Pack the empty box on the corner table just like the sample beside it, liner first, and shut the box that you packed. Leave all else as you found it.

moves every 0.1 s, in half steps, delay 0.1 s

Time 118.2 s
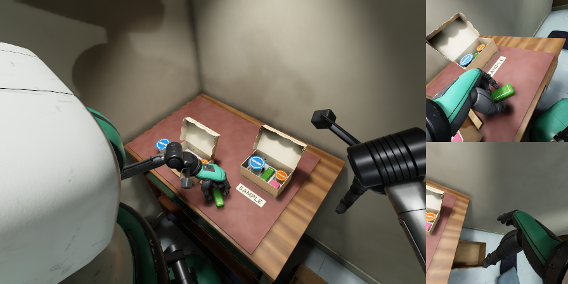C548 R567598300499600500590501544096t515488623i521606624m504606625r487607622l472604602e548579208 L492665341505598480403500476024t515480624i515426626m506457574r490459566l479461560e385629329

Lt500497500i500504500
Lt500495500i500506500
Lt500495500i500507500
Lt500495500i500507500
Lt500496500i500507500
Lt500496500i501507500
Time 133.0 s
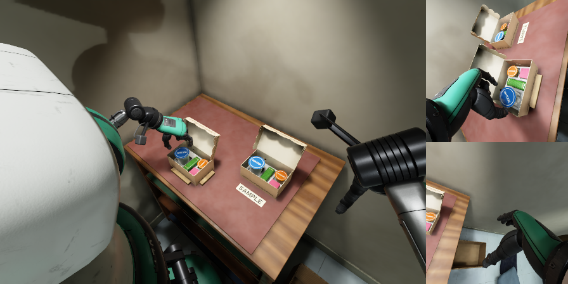C548 R567598299499600500590501544096t515488623i521606624m504606625r487607622l472604602e548579208 L460641382495599515400497491042t516493624i515416626m507456567r490459559l479460554e371616331

L526378545493510507500t500498500m500501505r500500502l501502503
L535388559492510506500m500500504r500500502
L541412573493510504500r500500502l500500502
L542442580493510504500r500500502
L532482573494510506500r500500502e529436562
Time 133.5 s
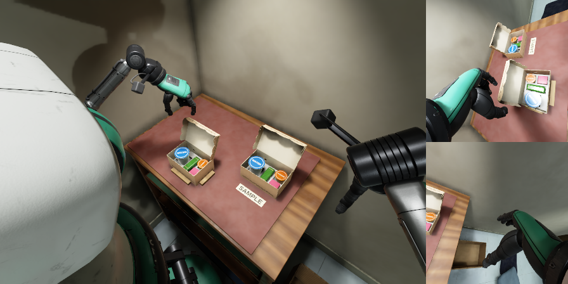C548 R567598300499600500590501544096t515488623i521606624m504606625r487607622l472604602e548579208 L467612394492599509400492500040t515491624i515415626m507457574r490459563l479462557e382604363

L518518559494508506500r500500502l500500501
L496554538494508503500
L483574520494510503500
L483580509494510503500r500501501l501499501
L490574504494510503500
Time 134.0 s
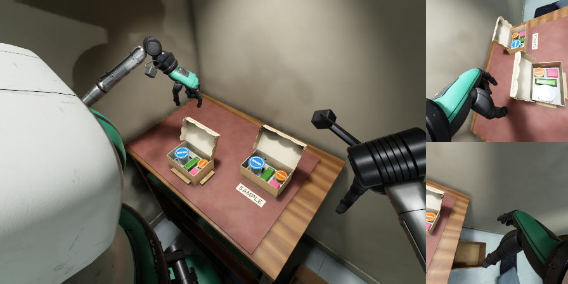C548 R567598300499600500590501544096t515488623i521606624m504606625r487607622l472604602e548579208 L470618407488599504401487509040t515491624i515415626m507457574r490459565l478462559e386597370

L491560494
L486544483
L473518471e475520468
L463496461
L454486453
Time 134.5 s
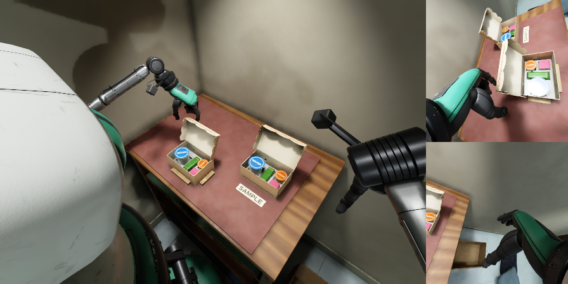C548 R567598300499600500590501544096t515488623i521606624m504606625r487607622l472604602e548579208 L466632405486599502402486514040t515491624i515415626m507456574r490460566l479461560e382601365

L450486446
L448496444
L447508446
L447524448
L453536454i500501500
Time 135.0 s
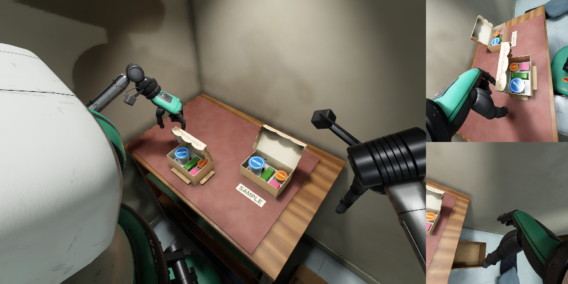C548 R567598300499600500590501544096t515488623i521606624m504606625r487607622l472604602e548579208 L453631391487599502402486514040t515491624i515415626m507456574r490460566l479461560e374609350

L466552467
L477560481
L489554492
L496540499e494498486
L500528503
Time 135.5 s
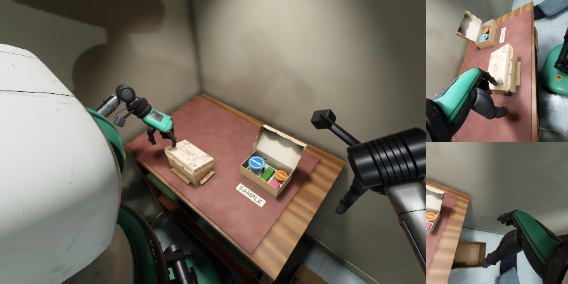C548 R567598299499600500590501544096t515488623i521606624m504606625r487607622l472604602e548579208 L444643384486599502402486514039t515491624i515416626m507456574r490460566l479461560e370613334

L500520503
L501512501
L504506504
L513502515
L523502528
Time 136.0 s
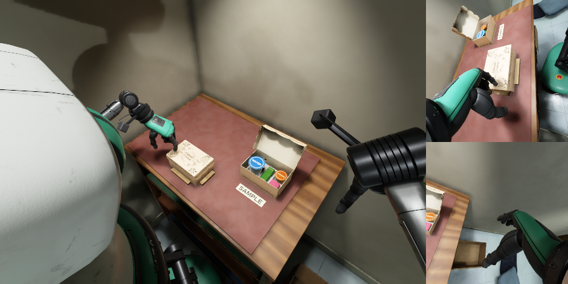C548 R567598299499600500590501544096t515488623i521606624m504606625r487607622l472604602e548579208 L445648384486599502402486514039t515491624i515416626m507456574r490460566l479461560e369613334

L530500535
L533500538
L533500538i500499500
L529500534
L519500521
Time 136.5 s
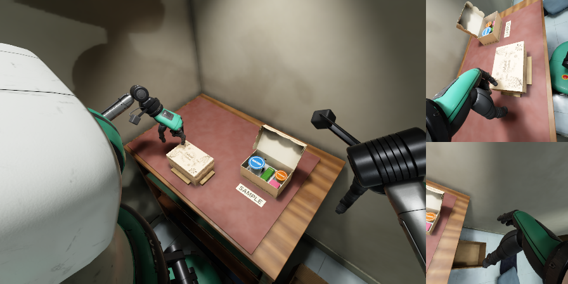C548 R567598300499600500590501544096t515488623i521606624m504606625r487607622l472604602e548579208 L452648393486599502402486514039t515491624i515417626m507456574r490460566l479461560e374613345

Li500498500
L500500500
Li500498499
hold
hold
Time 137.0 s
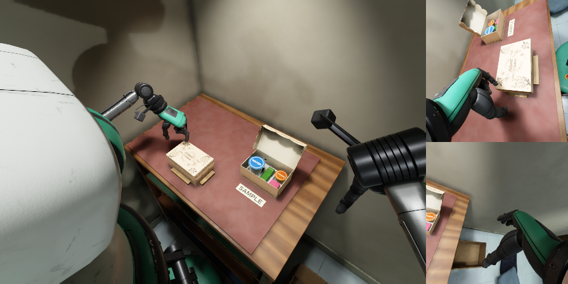C548 R567598299499600500590501544096t515488623i521606624m504606625r487607622l472604602e548579208 L454648396486599502402486514039t515490624i515416625m507456574r490460566l479461560e376612348

Li500499500
hold
L501502501
L503506503
L504510504i500499501
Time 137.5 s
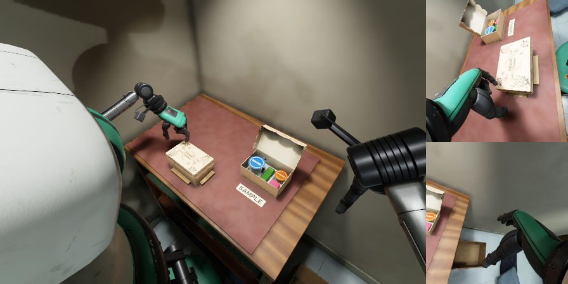C548 R567598299499600500590501544096t515488623i521606624m504606625r487607622l472604602e548579208 L455648396486599502402486514039t515491624i515415625m507456574r490460566l479461560e376612348

L503512503i500499501
L504512499
L515512487i499496501
L525512477i499494500
L532514467i500490500
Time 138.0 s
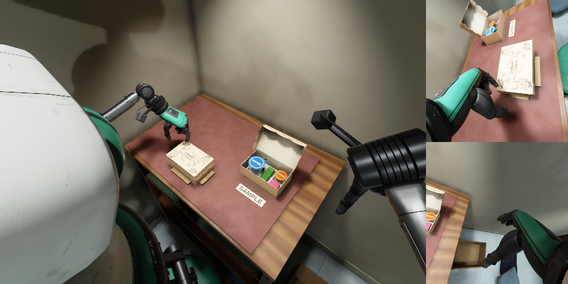C548 R567598299499600500590501544096t515488623i521606624m504606625r487607622l472604602e548579208 L457649395488599502402487514036t515491624i515422625m507456574r490460566l479461560e376613349

L533512463i500487500
L533512463499502504500i501485501
L533512466i501484500
L533512466i501483500
L533514466i501482500
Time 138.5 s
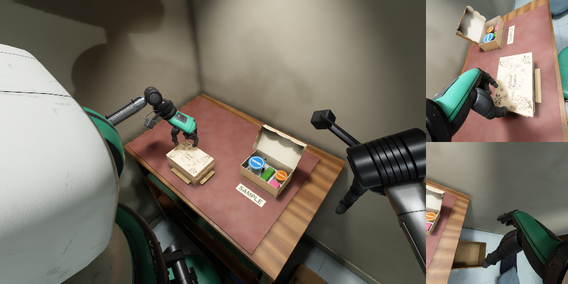C548 R567598299499600500590501544096t515488623i521606624m504606625r487607622l472604602e548579208 L465649387487599502402487514036t515490624i514422625m507456574r490460566l479461560e378613350

L533514466i502483500
L532514464i502483500
L532514464i502483499
L529514470
hold
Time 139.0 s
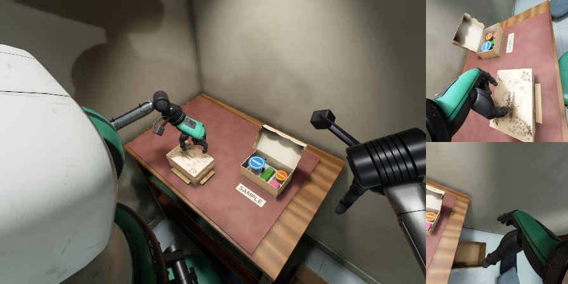C548 R566598299500600500590500544096t515488623i521606624m504606625r487607622l472604602e548579208 L474649379488599503402488514039t515490624i515416626m507456574r490460566l479461560e381614353

L504514493i502488499
Li502490499
Li502492499
Li502495500
L501494501500500503500i502497500
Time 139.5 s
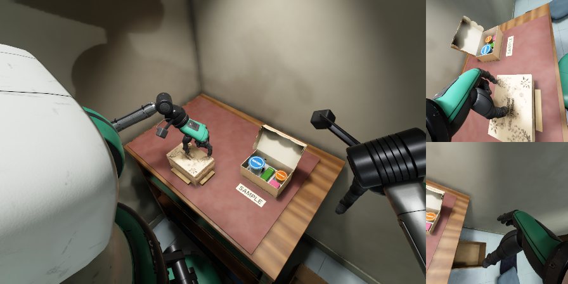C548 R567598299500600500590501544096t515488623i521606624m504606625r487607622l472604602e548579208 L476649377488599502402488514043t515491624i515409625m507456574r490460566l479461560e381614354

L499482499500500506500i501498500
L496462499i500504500
L487438499i499508500
L480422500i499508500
L473420499
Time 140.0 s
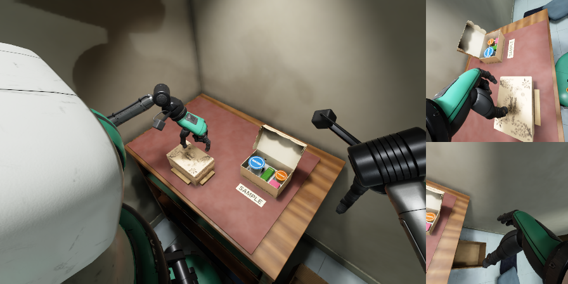C548 R567598300499600500590501544096t515488623i521606624m504606625r487607622l472604602e548579208 L474639377486599502402486514041t515490624i516412625m507456574r490460566l479461560e382612356

L470428499
L472444500
L479462499
L487482499
hold
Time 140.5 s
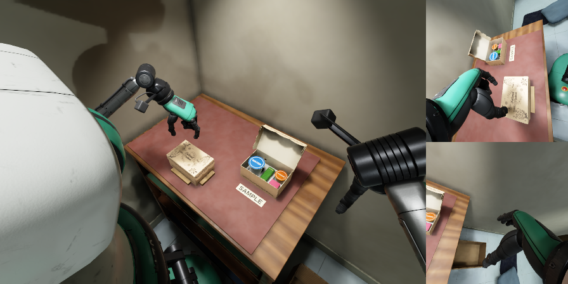C548 R567598300499600500590501544096t515488623i521606624m504606625r487607622l472604602e548579208 L468624376486599502402486514040t515491624i516415625m507456574r490460566l479461560e382612356

L500500500
hold
hold
hold
hold
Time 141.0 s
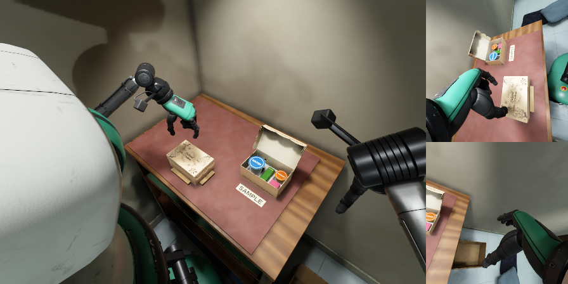C548 R567598300499600500590501544096t515488623i521606624m504606625r487607622l472604602e548579208 L467624376486599502402486514040t515490624i516415625m507456574r490460566l479461560e382612356

hold
hold
hold
hold
hold
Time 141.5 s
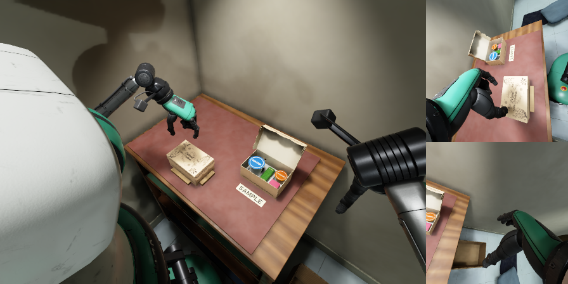C548 R567598300499600500590501544096t515488623i521606624m504606625r487607622l472604602e548579208 L467624376486599502402486514040t515490624i516415625m507456574r490460566l479461560e382612356

done
